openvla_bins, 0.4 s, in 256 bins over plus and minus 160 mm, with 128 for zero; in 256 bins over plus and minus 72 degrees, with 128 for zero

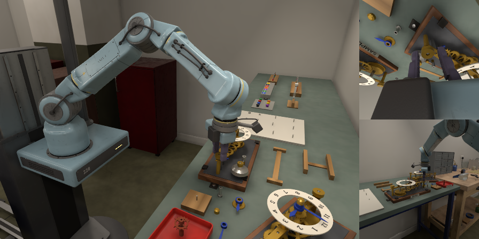R 122 104 660, 1 91 40, -34 -38 86, 34. Base. Camera 461, 0 -91 -41

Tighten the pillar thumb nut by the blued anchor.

135 125 135 127 47 92 122 128 128 128
